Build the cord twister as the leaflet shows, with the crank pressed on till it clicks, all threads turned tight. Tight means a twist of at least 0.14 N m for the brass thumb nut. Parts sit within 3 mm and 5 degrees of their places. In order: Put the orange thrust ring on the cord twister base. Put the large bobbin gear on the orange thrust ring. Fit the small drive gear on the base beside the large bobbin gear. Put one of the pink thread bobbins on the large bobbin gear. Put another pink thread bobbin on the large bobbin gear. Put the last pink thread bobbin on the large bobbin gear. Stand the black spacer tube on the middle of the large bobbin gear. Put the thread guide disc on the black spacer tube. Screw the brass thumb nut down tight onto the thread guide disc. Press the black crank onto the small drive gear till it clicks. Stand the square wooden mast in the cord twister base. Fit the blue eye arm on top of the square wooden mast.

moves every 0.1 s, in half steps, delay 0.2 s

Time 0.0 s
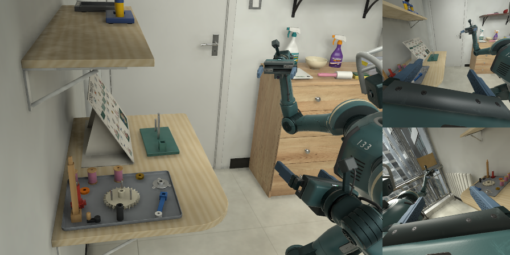C526 R582603577468507406406512533110e622671625 L570613431475507596593528523110e630669381

hold
R500498500 L500498500
R500490500e500490500 L500490500e500490500
R500480500e500480500 L500480500e500480500
R500470500e500470500 L500470500e500470500
R500462500e500462500 L500462500e500462500
R500452500e500454502 L500452500e500454498
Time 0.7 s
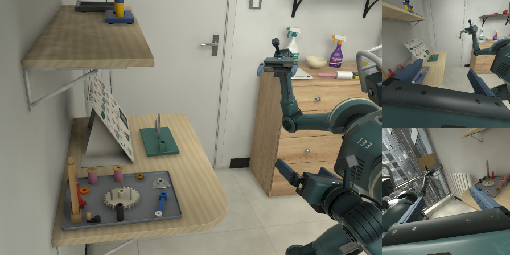C526 R582601577468507406406512533110e622669626 L570611431475507596593528523110e630667381

R500450500e498450502 L500448500e498450498
R500452500e498452502 L500452500e498452498
R500456500e500456500 L500456500e500456500
R500458500e500458500 L500460500e502458500
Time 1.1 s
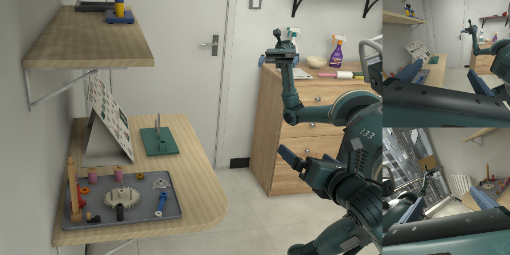C526 R582590577468507406406512533110e621657626 L570600431475507596593528522110e629655380

R500458500e500458500 L500458500e500458500
R500460500e500460500 L500460500e500460500
R500462500e500462500 L500462500e500462502
R500460500e500460500 L500460500e500460500
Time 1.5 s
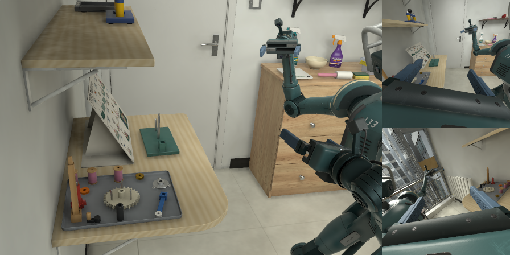C526 R582581577468507406406512533110e621648626 L570591431475507596593528522110e630646380

R500460500e500460500 L500460500e500460500
R500460500e500460500 L500460500e500460500
R500462500e500462500 L500462500e500462500
R500462500e500462500 L500462500e500462500
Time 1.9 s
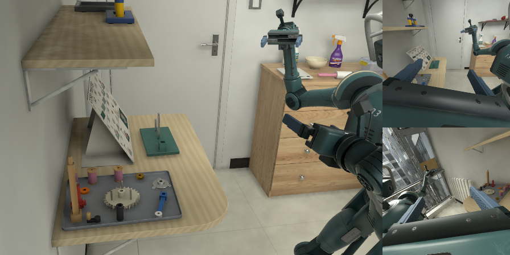C526 R582573577468507406406512533110e621642626 L570583431475507596593528522110e630639380

R500462500e500462498 L500462500e500462500
R500460500e500460498 L500460500e500460500
R500460500e500460500 L500460500e500460500
R500460500e500460500 L500460500e500460500
